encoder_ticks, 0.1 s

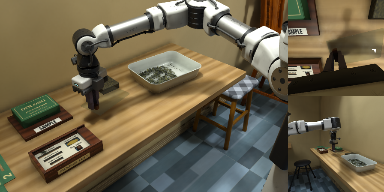R joints 2 99 -101 89 -81 79 57, 662 372 843, 0 1 -100, 47 -88 0, 13. Torso joints 595. Base. Camera -69 535 1375, 74 -36 -57, -44 -90 -1
2076,3173,904,3065,1126,2951,2697,13,595,0,0,2048

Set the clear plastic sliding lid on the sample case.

2093,3178,920,3090,1127,2963,2535,0,595,0,0,2048
